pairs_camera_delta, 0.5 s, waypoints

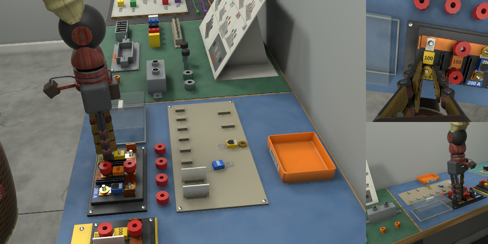R -167 59 865, 4 82 57, 27 54 -80, 18. Camera 583, -4 -82 -57

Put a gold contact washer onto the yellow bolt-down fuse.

position x=-1 y=+0 z=+0 rotation rx=+0.0 ry=-0.1 rz=+0.1 grip=+15
